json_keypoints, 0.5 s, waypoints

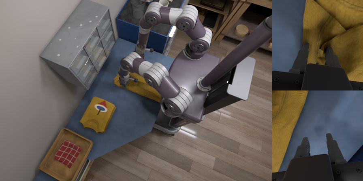R 420 -163 862, 11 1 -99, 63 -77 6, 39. L 432 57 782, -1 1 -100, -1 -100 -1, 39. Base. Camera 164 445 1957, 13 -30 -94, -91 -41 0
{"right": {"points": [407.0, -163.8, 981.2, 401.3, -139.8, 860.0, 438.9, -185.5, 863.7]}, "left": {"points": [433.1, 56.2, 901.6, 431.6, 27.9, 781.3, 431.9, 86.6, 781.8]}, "base": [0.0, 0.0, 0.000]}

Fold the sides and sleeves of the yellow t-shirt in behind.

{"right": {"points": [407.3, -163.4, 981.1, 401.6, -139.4, 860.0, 439.1, -185.2, 863.7]}, "left": {"points": [429.8, 55.4, 899.1, 428.5, 30.4, 778.9, 429.4, 82.1, 779.2]}, "base": [0.4, 0.1, 0.000]}
